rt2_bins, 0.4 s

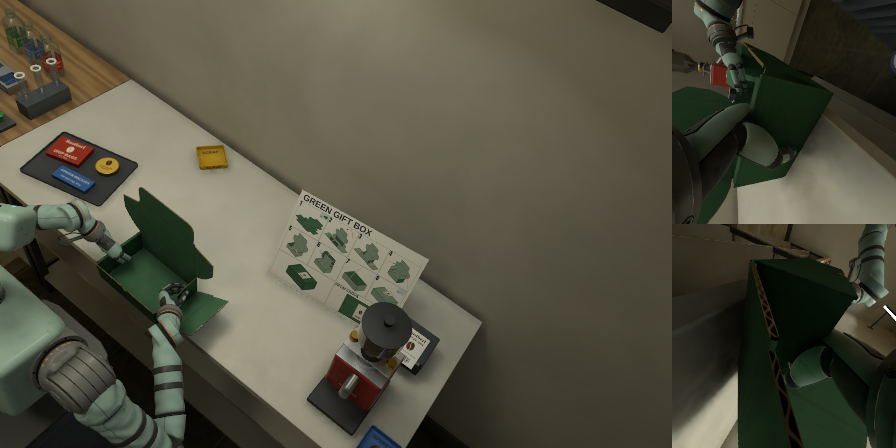R 426 -117 918, 91 0 -42, 0 100 0, 0, tips 12 34 104, 17 44 104, 3 45 106. L 406 114 883, 42 -1 -91, 2 100 0, 5, tips 11 -32 103, 17 -50 103, 3 -50 104. Base. Camera -137 -732 2316, 59 24 -77, 57 -80 19

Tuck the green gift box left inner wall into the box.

0 128 128 128 128 128 128 255 128 126 129 128 129 128 128 129 129 128 128 125 128 128 128 255 128 129 129 128 127 129 127 127 128 128 128 128
